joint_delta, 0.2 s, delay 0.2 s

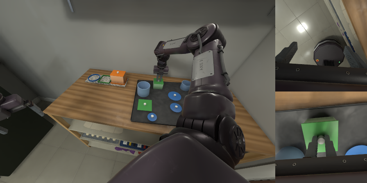R joints -46 127 4 65 -55 41 -36, 465 -615 79, 1 -1 -100, -74 -67 0, 16. L joints 126 18 -132 72 -73 41 138, 585 183 185, 0 0 -100, 0 -100 0, 110. Torso joints 699. Base. Head -42 44. Camera 113 -53 554, 53 -48 -70, -67 -74 0

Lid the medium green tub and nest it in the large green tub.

R594502439514453521450484 L506508503512499496503500 B500500501 E501500
